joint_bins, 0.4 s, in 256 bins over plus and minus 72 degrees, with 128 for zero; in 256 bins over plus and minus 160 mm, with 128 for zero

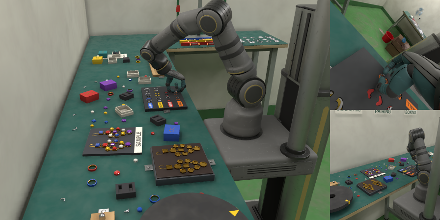R joints -6 23 -48 111 -9 81 138, 258 -235 10, 0 0 -100, -100 -4 0, 3, tips 15 27 91, 15 48 92, 5 37 56. Torso joints 395. Base. Camera 447 901 504, -11 -89 -45, -99 12 0

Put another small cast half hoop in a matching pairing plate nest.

128 128 128 128 128 128 128 28 128 124 128 128 133 128 128 128 128 128 128 128 128
